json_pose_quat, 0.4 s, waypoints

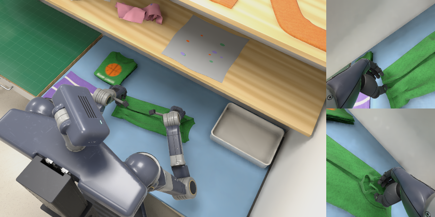R 516 -127 854, 0 0 -100, 98 20 0, 26, tips 15 26 124, 21 68 126, 4 67 125, -13 68 122, -27 69 110. L 464 155 883, 7 0 -100, -99 -12 -7, 27, tips 15 -26 124, 21 -67 125, 4 -68 125, -12 -68 122, -28 -70 110. Base. Camera -202 -395 2224, 47 22 -86, 50 -87 6
{"right": {"position": [0.516, -0.127, 0.854], "rotation": [0.001, 0.634, 0.773, 0.000], "gripper": 0.026, "thumb": [0.015, 0.026, 0.124], "index": [0.021, 0.068, 0.126], "middle": [0.004, 0.067, 0.125], "ring": [-0.013, 0.068, 0.122], "little": [-0.027, 0.069, 0.110]}, "left": {"position": [0.464, 0.155, 0.883], "rotation": [0.025, -0.749, 0.662, -0.028], "gripper": 0.027, "thumb": [0.015, -0.026, 0.124], "index": [0.021, -0.067, 0.125], "middle": [0.004, -0.068, 0.125], "ring": [-0.012, -0.068, 0.122], "little": [-0.028, -0.070, 0.110]}, "base": [0.000, 0.000, 0.000]}

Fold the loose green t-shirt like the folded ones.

{"right": {"position": [0.514, -0.134, 0.886], "rotation": [0.001, 0.598, 0.802, 0.000], "ring": [-0.012, 0.068, 0.122], "little": [-0.027, 0.070, 0.110]}, "left": {"ring": [-0.013, -0.067, 0.122]}}
